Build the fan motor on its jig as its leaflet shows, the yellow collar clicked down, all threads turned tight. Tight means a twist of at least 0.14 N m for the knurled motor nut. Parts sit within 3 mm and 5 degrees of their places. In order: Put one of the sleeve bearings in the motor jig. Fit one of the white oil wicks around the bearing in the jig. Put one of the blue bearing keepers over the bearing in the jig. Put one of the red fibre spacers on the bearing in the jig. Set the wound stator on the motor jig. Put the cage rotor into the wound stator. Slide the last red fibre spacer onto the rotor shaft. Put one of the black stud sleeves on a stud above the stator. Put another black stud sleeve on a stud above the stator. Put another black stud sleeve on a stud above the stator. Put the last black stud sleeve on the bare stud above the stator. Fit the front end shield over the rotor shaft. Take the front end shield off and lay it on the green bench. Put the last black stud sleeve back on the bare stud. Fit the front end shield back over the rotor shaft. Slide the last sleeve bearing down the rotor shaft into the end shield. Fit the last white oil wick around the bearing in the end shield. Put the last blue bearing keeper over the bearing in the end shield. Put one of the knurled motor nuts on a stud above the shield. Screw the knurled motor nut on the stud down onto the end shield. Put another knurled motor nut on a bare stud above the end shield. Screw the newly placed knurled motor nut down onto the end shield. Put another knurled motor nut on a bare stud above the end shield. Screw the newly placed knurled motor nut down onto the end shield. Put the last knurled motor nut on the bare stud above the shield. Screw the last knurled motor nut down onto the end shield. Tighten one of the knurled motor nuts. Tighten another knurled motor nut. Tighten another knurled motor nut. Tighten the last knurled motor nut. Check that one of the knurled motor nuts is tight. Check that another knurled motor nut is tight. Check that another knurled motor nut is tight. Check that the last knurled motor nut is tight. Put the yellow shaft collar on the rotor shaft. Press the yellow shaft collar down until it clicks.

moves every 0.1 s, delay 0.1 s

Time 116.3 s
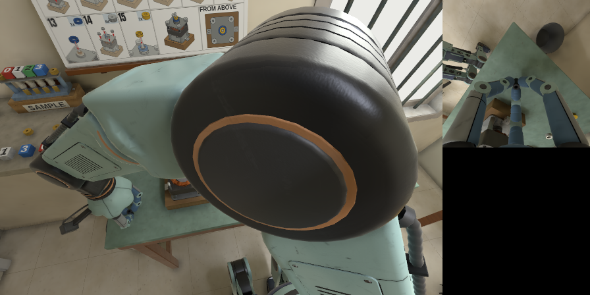C554 R445630296500600500465500594009t500488646i511506647m489506647e515521272

R512469513500506500500
R517461520500510500500
R521456525500514500500
R525456528500516499500
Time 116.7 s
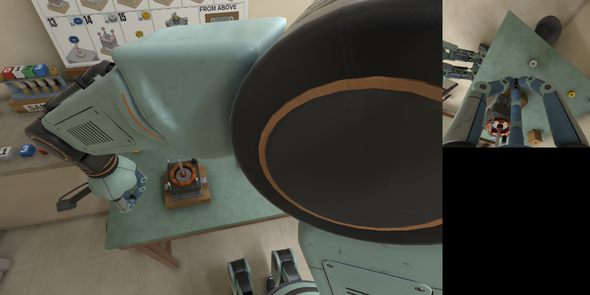C554 R451614304499600500479500598009t500488647i511506647m489506647e525516271

R528460532500516499500
R530467535500515499500
R530481533500513499500
R526495529500511500500
